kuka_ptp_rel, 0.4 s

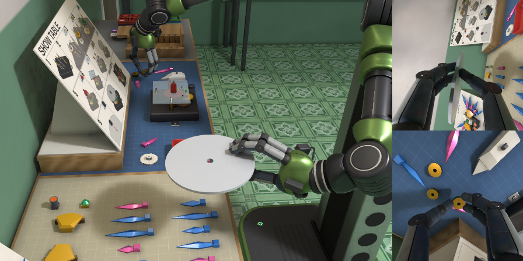R joints 7 15 56 -32 -40 -128, 579 -317 43, 0 0 -100, -77 63 0, 14, tips 0 -16 144, 12 15 146, -12 16 145. L joints 67 -13 77 61 -80 -115, 384 335 177, 88 -45 17, 15 -8 -99, 0, tips 0 9 144, 12 -7 146, -12 -6 146. Torso joints 825. Base. Camera 528 928 625, -9 -83 -56, -100 9 2

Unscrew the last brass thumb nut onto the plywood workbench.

R: PTP_REL {A1 -0.02, A2 1.99, A3 -5.80, A4 -2.96, A5 3.07, A6 3.73}
R: GRIP(1.5)
R: SET_thumb({thumb_x 0.0, thumb_y -18.7, thumb_z 7.7})
R: SET_index({index_x 0.0, index_y 16.7, index_z 6.1})
R: SET_middle({middle_x 0.0, middle_y 16.9, middle_z 6.9})
